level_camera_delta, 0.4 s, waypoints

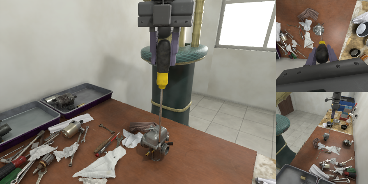R 58 90 386, -1 100 1, 94 1 -34, 33. Camera 437, -1 41 91, 100 3 0

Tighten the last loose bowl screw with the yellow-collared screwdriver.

R503501497500566501490
